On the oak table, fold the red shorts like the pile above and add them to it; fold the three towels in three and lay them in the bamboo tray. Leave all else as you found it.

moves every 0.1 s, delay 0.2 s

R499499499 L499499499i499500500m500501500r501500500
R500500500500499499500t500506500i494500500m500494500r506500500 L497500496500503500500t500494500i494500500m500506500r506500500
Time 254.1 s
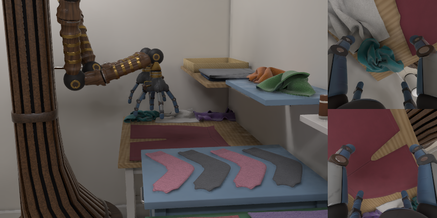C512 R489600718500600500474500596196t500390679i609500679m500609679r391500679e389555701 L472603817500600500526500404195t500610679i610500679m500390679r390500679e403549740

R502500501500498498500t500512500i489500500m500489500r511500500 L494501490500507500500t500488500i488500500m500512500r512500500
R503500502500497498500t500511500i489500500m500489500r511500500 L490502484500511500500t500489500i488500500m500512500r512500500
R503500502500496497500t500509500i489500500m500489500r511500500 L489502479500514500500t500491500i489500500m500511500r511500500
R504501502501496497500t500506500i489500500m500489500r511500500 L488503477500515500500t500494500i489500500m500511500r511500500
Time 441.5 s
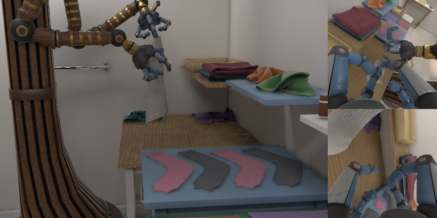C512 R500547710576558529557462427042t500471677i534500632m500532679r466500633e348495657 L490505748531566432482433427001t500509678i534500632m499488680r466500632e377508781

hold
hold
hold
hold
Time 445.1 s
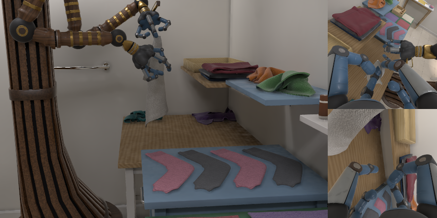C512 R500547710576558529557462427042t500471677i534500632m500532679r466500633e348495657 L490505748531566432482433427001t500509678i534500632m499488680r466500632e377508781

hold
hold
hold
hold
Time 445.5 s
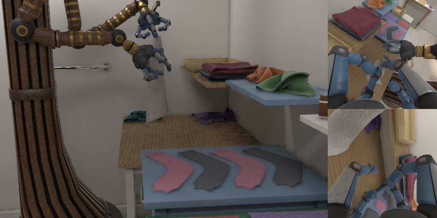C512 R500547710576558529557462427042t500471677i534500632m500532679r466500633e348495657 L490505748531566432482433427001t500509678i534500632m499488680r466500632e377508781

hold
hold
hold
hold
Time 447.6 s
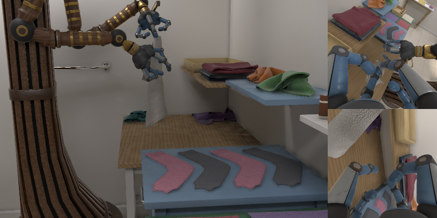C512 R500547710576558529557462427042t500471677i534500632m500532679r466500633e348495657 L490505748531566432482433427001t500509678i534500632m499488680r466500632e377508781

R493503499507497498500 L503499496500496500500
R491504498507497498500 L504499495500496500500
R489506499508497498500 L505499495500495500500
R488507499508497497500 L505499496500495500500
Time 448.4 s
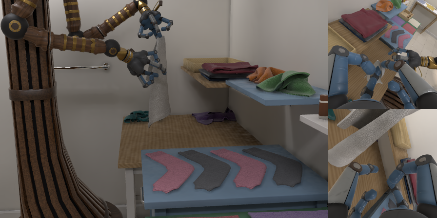C512 R492551710576546546561475425042t500471677i534500632m500532679r466500633e346491638 L495505745540566437493433426001t500509678i534500632m499488680r466500632e376508781

R488507501508497498500 L507499495500493499500
R490506501508497498500 L507499495500493499500
R491505503507497497500 L506499494500494500500
R492505504507498497500 L506499495500494500500
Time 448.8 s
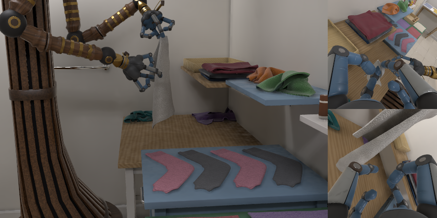C512 R488554711575538554563482425042t500471677i534500632m500532679r466500633e352489622 L499505743546566441500433425001t500508678i534500632m499488680r466500632e375508781

R492506507507498498500 L507499496500493499500
R491506509507497498500 L506499496500493499500
R491505510507497498500 L506499496500494500500
R492504511507497498500 L506499495500494500500
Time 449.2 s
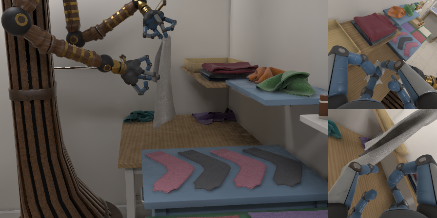C512 R485556714574529561566488426042t500471677i534500632m500532679r466500633e363488610 L503505740552566446507434426001t500508677i534500632m499487680r466500632e375508780

R493504511507497497500 L505499495500494499500
R493504511507498497500 L505499497500494499500
R493504510508498498500 L505499497499495500500
R494503509508497498500 L504499497499496500500
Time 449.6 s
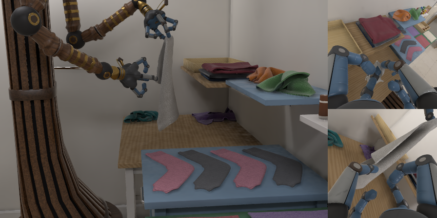C512 R482558719573520566568493427042t500471677i534500632m500532679r466500633e374488605 L506505738556566451514434426001t500508677i534500632m500487680r466500632e375508780

R496502507507497498500 L503499497500496500500
R497501505506497498500 L502500498500496500500
R498501503504498499500
R498500501 L499499501
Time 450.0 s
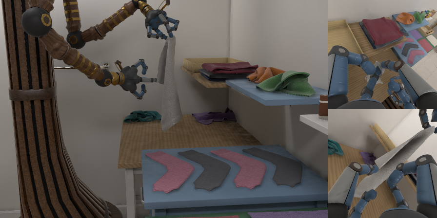C512 R480559722570510571571499430042t500471677i534500632m500532679r466500633e384489603 L508505737559566454519433428001t500508677i534500632m500487680r466500632e376508779

R498499501 L499498501500500499500
hold
L498499501
hold
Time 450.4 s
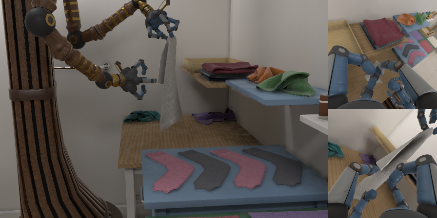C512 R480559722570509571572500430042t500471677i534500632m500532679r466500633e386489603 L509505737560566454518433428001t500508677i534500632m500487680r466500632e376508779

hold
R499499501 L498500501
L498500502
L498499502
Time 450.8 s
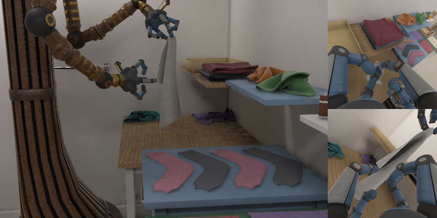C512 R480559722570509571572500430042t500471677i534500632m500532679r466500633e386489603 L509505737560566454518433428001t500508677i534500632m500487680r466500632e375508779

hold
hold
hold
hold
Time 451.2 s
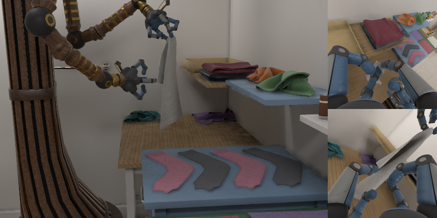C512 R480559722570509571572500430042t500471677i534500632m500532679r466500633e386489603 L508505737560566454518433428001t500508677i534500632m500487680r466500632e375508779

hold
hold
hold
hold
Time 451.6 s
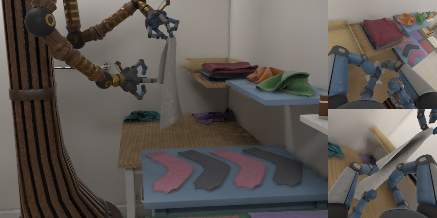C512 R480559722570509571572500430042t500471677i534500632m500532679r466500633e386489603 L508505737560566454518433428001t500508677i534500632m500487680r466500632e375508779

hold
hold
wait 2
R503500506
R508501512
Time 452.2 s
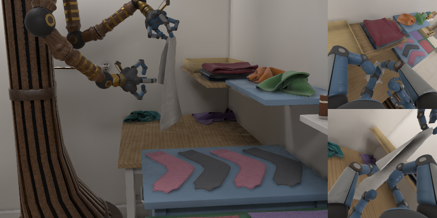C512 R480559722570509571572500430042t500471677i534500632m500532679r466500633e386489603 L508505737560566454518433428001t500508677i534500632m500487680r466500632e375508779

R511501516
R513502516
R514502516
R513501516
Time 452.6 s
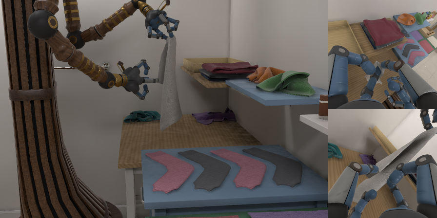C512 R484560727569509571572500430042t500471677i534500632m500532679r466500633e388493608 L508505737560566454518433428001t500508677i534500632m500487680r466500632e375508779

R511501515
R509501512
R504500507
hold
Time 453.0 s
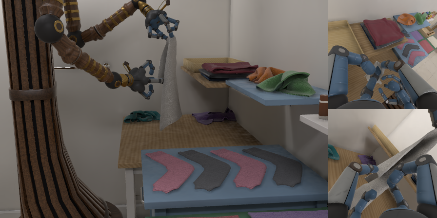C512 R490561733570509571572500430042t500471677i534500632m500532679r466500633e392496613 L508505737560566454518433428001t500508677i534500632m500487680r466500632e375508779

hold
hold
hold
hold
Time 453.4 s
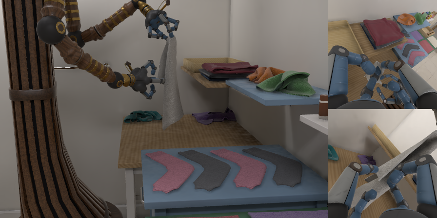C512 R491561734570509571572500430042t500471677i534500632m500532679r466500633e392496614 L508505737560566454518433428001t500508677i534500632m500487680r466500632e375508779

Rt500506504m500493500
hold
Rt500506504
Rt500510500m500493500
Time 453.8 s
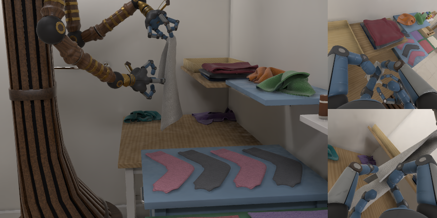C512 R491561734570509571572500430037t500474680i534500632m500530679r466500633e392496614 L508505737560566454518433428001t500508677i534500632m500487680r466500632e375508779

Rt500514497m500493500
Rt500517494m500493500
Rm500493500
Rt500506496m500493500
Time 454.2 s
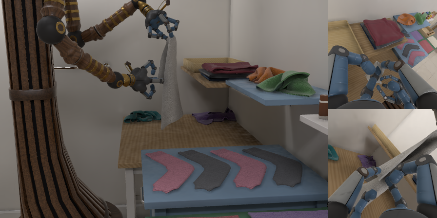C512 R491561734570509571572500430015t500487680i534500632m500522679r466500633e392496614 L508505737560566454518433428001t500508677i534500632m500487680r466500632e375508779

Rt500502498m500493499
Rm500492498
Rt500502499m500490496
Rm500490496
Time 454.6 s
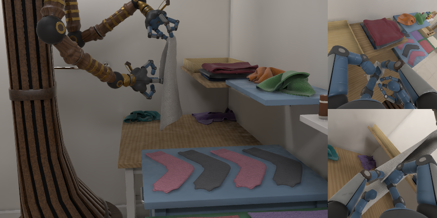C512 R491561734570509571572500430002t500494676i534500632m500516680r466500633e392496614 L508505737560566454518433428001t500508677i534500632m500487680r466500632e375508779

hold
hold
hold
hold
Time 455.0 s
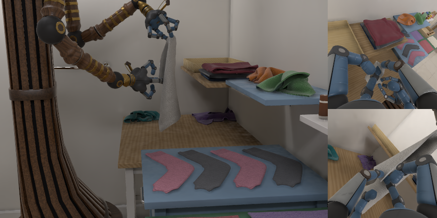C512 R491561734570509571572500430002t500493677i534500632m500514680r466500633e392496614 L508505737560566454518433428001t500508677i534500632m500487680r466500632e375508779

hold
hold
hold
hold
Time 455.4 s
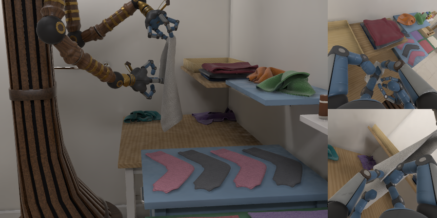C512 R491561734570509571572500430002t500493677i534500632m500514680r466500633e392496614 L508505737560566454518433428001t500508677i534500632m500487680r466500632e375508779

hold
hold
hold
hold
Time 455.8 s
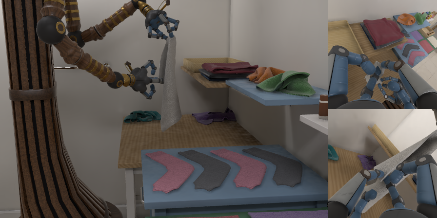C512 R491561734570509571572500430002t500493677i534500632m500514680r466500633e392496614 L508505737560566454518433428001t500508677i534500632m500487680r466500632e375508779

hold
hold
hold
hold
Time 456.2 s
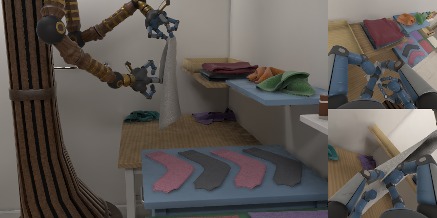C512 R491561734570509571572500430002t500493677i534500632m500514680r466500633e392496614 L508505737560566454518433428001t500508677i534500632m500487680r466500632e375508779

hold
hold
hold
hold
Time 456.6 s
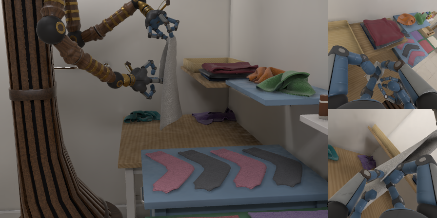C512 R491561734570509571572500430002t500493677i534500632m500514680r466500633e392496614 L508505737560566454518433428001t500508677i534500632m500487680r466500632e375508779

hold
hold
hold
hold
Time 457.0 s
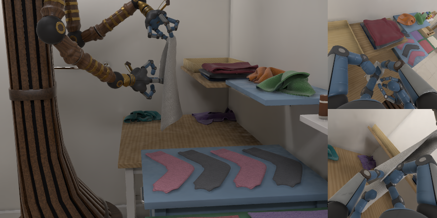C512 R491561734570509571572500430002t500493677i534500632m500514680r466500633e392496614 L508505737560566454518433428001t500508677i534500632m500487680r466500632e375508779

hold
hold
hold
hold
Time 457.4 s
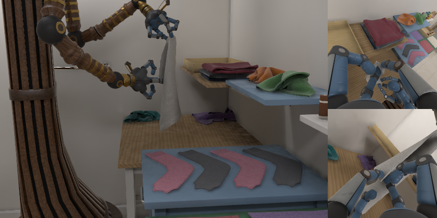C512 R491561734570509571572500430002t500493677i534500632m500514680r466500633e392496614 L508505737560566454518433428001t500508677i534500632m500487680r466500632e375508779

hold
hold
hold
hold
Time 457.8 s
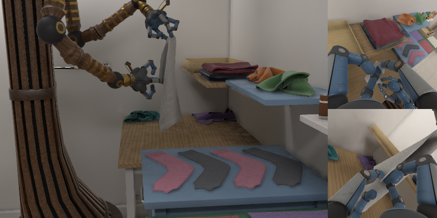C512 R491561734570509571572500430002t500493677i534500632m500514680r466500633e392496614 L508505737560566454518433428001t500508677i534500632m500487680r466500632e375508779

hold
hold
hold
hold
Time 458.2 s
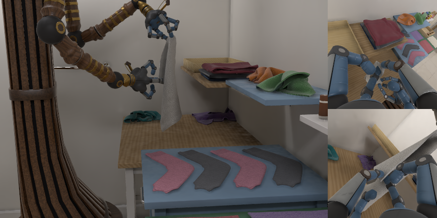C512 R491561734570509571572500430002t500493677i534500632m500514680r466500633e392496614 L508505737560566454518433428001t500508677i534500632m500487680r466500632e375508779

hold
hold
hold
hold
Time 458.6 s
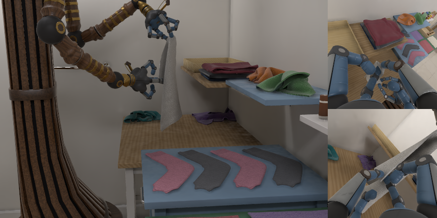C512 R491561734570509571572500430002t500493677i534500632m500514680r466500633e392496614 L508505737560566454518433428001t500508677i534500632m500487680r466500632e375508779

hold
hold
hold
hold
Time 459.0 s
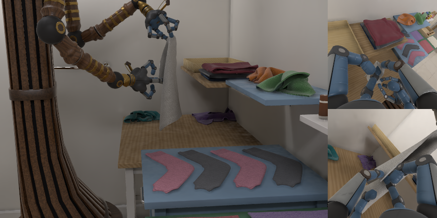C512 R491561734570509571572500430002t500493677i534500632m500514680r466500633e392496614 L508505737560566454518433428001t500508677i534500632m500487680r466500632e375508779

hold
hold
hold
hold
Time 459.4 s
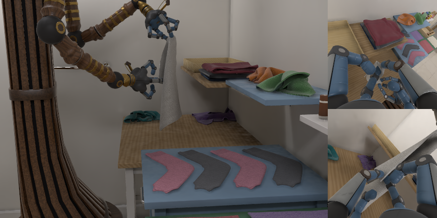C512 R491561734570509571572500430002t500493677i534500632m500514680r466500633e392496614 L508505737560566454518433428001t500508677i534500632m500487680r466500632e375508779

hold
hold
hold
hold
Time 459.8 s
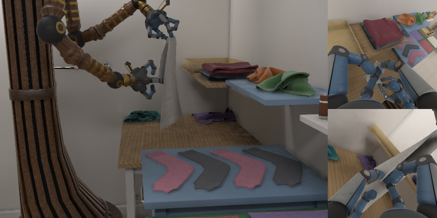C512 R491561734570509571572500430002t500493677i534500632m500514680r466500633e392496614 L508505737560566454518433428001t500508677i534500632m500487680r466500632e375508779

hold
hold
R498499498498500499500 L498500502501500500500
R498499495496499499500 L498500504502501500500
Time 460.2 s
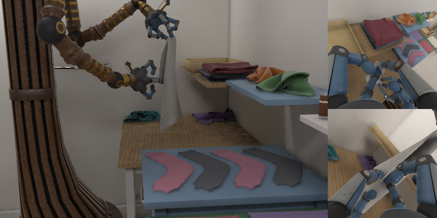C512 R491561734570509571572500430002t500493677i534500632m500514680r466500633e392496614 L508505737560566454518433428001t500508677i534500632m500487680r466500632e375508779

R498498493495499500500 L498500505502501500500
R497498492494498500500 L499501505502501500500
R497498490493498500500 L499501505503501500500
R498496490493498500500 L499501506503501500500
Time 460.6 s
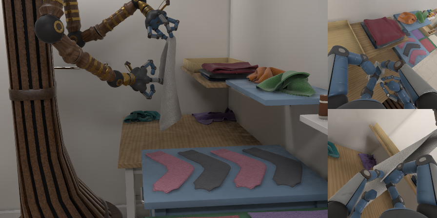C512 R491561732569513571572496431002t500493677i534500632m500514680r466500633e389495611 L508506739559567455518435426001t500508677i534500632m500487680r466500632e376508779

R498496490492498499500 L499501507503501500500
R498496490492498499500 L499502508503501500500
R499494490492498500500 L498502508503502499500
R499493490491497500500 L498502508503502499500
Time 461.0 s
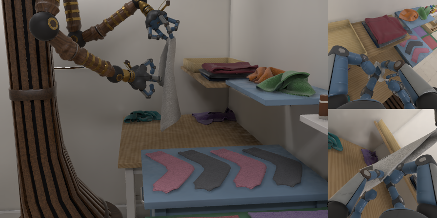C512 R490560727567521572574487434002t500493677i534500632m500514680r466500633e386492607 L509507741558569457516438423001t500508677i534500632m499487680r466500632e376508779

R499493490490497500500 L499502508504501500500
R499493490490498499500 L499502508504501500500
R501492490490498499500 L499502508504502500500
R501491491490497500500 L498502509504502500500
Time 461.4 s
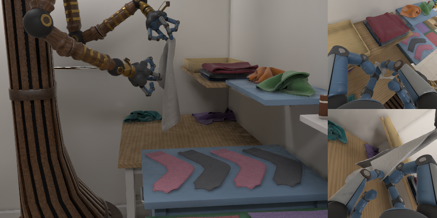C512 R490558722564531570577478440002t500493677i534500632m500514680r466500633e380490604 L509508744558571460514443419001t500508677i534500632m499487680r466500632e377508779

R501490491490497500500 L499502509504502499500
R502489491489497500500 L499502509504502499500
R503488491489497500500 L499502509505501500500
R503488492489497499500e494500504 L499502510505501500500
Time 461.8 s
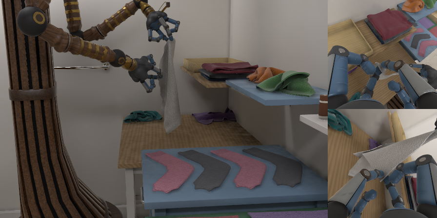C512 R491555718562540568579470446002t500493677i534500632m500514680r466500633e377488604 L509509748557573462511447416001t500508677i534500632m499487680r466500632e377508779

R504488492489497499500 L499503509504502500500
R505487494489497500500 L498503510504502500500
R506486494488497500500 L498502510505502499500
R507485494488497499500 L499502510505502499500
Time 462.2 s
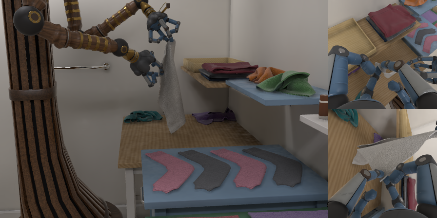C512 R493550714559550563581461455001t500493677i534500632m500514680r466500633e375488604 L509511751556575465509453412001t500508677i534500632m499487680r466500632e378508779

R507485495489497499500 L499503509504502500500
R508484496489498500500 L499502509504502500500
R508484497489498500500 L499502509504501499500
R509484497489497500500 L499502509504501499500
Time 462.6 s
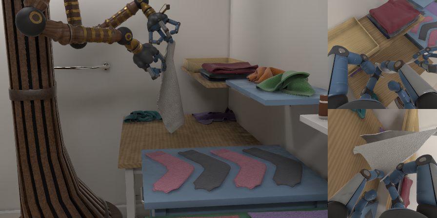C512 R496544710556562555583453468001t500493677i534500632m499514680r466500633e377490606 L509513756556577469505459409001t500508677i534500632m499487680r466500632e378508780

R509484498489497500500 L498502509504502500500
R509483499489498499500 L499502509504502500500
R510483500490498499500e519510512 L499503509504502499500
R510483501490498500500e521510513 L498503508504501499500
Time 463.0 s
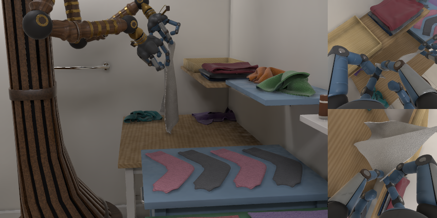C512 R501537709554570547584449480001t500493677i534500632m499514680r466500633e383493609 L509514760555579472503465406001t500508677i534500632m499487680r466500632e378508780

R510483502490498500500 L498502508504501500500
R509483502490498500500 L499501508504502500500
R509484503491498500500 L499502508504502500500
R510484504491498499500 L498502507503501500500
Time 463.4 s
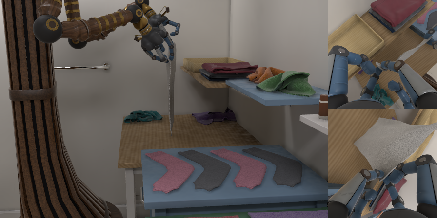C512 R506530708553576538584446490001t500493677i534500632m499514680r466500633e392497616 L509515763555580476500471404001t500508677i534500632m499487680r466500632e378508780

R509485505492498499500 L498502506503501500500
R508486505493498500500 L498501506503501499500
R507487504493499500500 L499501506503501499500
R507488504493499499500 L499501505502501500500
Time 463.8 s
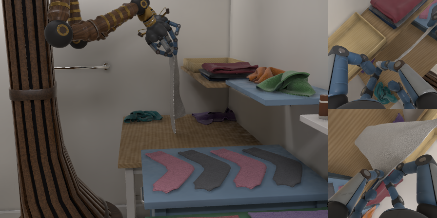C512 R510524709552580530584445500001t500493677i534500632m499514680r466500633e399502626 L509516766555581479498476403001t500508677i534500632m499487680r466500632e378508780

R507488504494499499500 L499501505502501500500
R505490505495499500500 L498501504
R502494503 L498500502
hold
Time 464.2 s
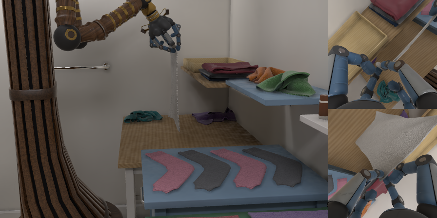C512 R514519711552582524584445507001t500493677i534500632m499514680r466500633e403505637 L509517768555581480496479402001t500508677i534500632m499487680r466500632e378508780

hold
hold
hold
hold
